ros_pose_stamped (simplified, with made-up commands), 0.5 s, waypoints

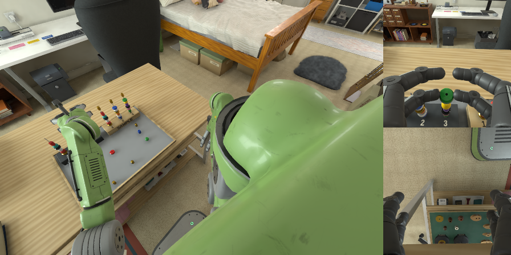R 286 -450 -5, 0 0 -100, 1 100 0, 126, tips 18 -74 147, 18 74 147, -18 74 147, -18 -74 147. L 721 -30 193, 91 -1 -41, -1 -100 0, 9, tips 18 14 129, 18 -11 129, -18 -18 131, -18 17 130. Base. Camera 82 -56 669, 40 -44 -81, -74 -68 0
right_pose: {position: {x: 0.2863, y: -0.4496, z: -0.0050}, orientation: {x: -0.004, y: -1.000, z: -0.001, w: 0.001}}
right_gripper: {position: 0.1261}
right_thumb: {thumb_x: 0.0184, thumb_y: -0.0738, thumb_z: 0.1467}
right_index: {index_x: 0.0184, index_y: 0.0737, index_z: 0.1467}
right_middle: {middle_x: -0.0184, middle_y: 0.0737, middle_z: 0.1467}
right_ring: {ring_x: -0.0184, ring_y: -0.0737, ring_z: 0.1467}
left_pose: {position: {x: 0.7215, y: -0.0296, z: 0.1928}, orientation: {x: 0.840, y: -0.004, z: 0.542, w: 0.000}}
left_gripper: {position: 0.0090}
left_thumb: {thumb_x: 0.0184, thumb_y: 0.0144, thumb_z: 0.1295}
left_index: {index_x: 0.0184, index_y: -0.0107, index_z: 0.1287}
left_middle: {middle_x: -0.0184, middle_y: -0.0176, middle_z: 0.1307}
left_ring: {ring_x: -0.0184, ring_y: 0.0171, ring_z: 0.1304}
base: {forward: 0.0000, left: 0.0000, turn_left: 0.000}

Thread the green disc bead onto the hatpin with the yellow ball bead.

right_pose: {position: {x: 0.2862, y: -0.4495, z: -0.0049}, orientation: {x: -0.004, y: -1.000, z: -0.001, w: 0.001}}
left_pose: {position: {x: 0.7287, y: -0.0296, z: 0.1865}, orientation: {x: 0.840, y: -0.005, z: 0.543, w: 0.001}}
left_gripper: {position: 0.0088}
left_thumb: {thumb_x: 0.0184, thumb_y: 0.0142, thumb_z: 0.1294}
left_index: {index_x: 0.0184, index_y: -0.0103, index_z: 0.1284}
left_middle: {middle_x: -0.0184, middle_y: -0.0125, middle_z: 0.1287}
left_ring: {ring_x: -0.0184, ring_y: 0.0122, ring_z: 0.1286}
base: {forward: -0.0001, left: 0.0001, turn_left: 0.000}
